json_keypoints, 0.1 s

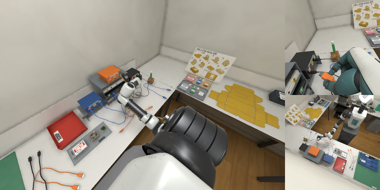R 489 -467 241, 71 -26 -66, -25 -96 11, 5, tips 19 33 125, 16 60 126, 7 45 63, -10 43 56, -22 41 51. Base. Head -50 48. Camera 42 -65 748, 43 -51 -75, -77 -64 0
{"arm": {"points": [403.9, -435.8, 320.0, 492.0, -454.9, 239.9, 486.0, -478.5, 242.6], "thumb": [18.7, 33.3, 124.8], "index": [15.7, 60.5, 125.6], "middle": [6.9, 45.2, 62.8], "ring": [-10.0, 42.7, 55.9], "little": [-21.9, 41.5, 51.2]}, "base": [0.0, 0.0, 0.000], "head": [-0.871, 0.838]}

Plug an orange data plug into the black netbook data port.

{"arm": {"points": [428.1, -427.6, 289.6, 512.0, -438.5, 204.0, 508.8, -458.2, 205.6], "thumb": [18.7, 45.3, 120.8], "index": [17.7, 47.5, 121.6], "middle": [6.9, 45.3, 62.8], "ring": [-10.3, 42.4, 56.2], "little": [-21.6, 41.5, 51.3]}, "head": [-0.868, 0.839]}
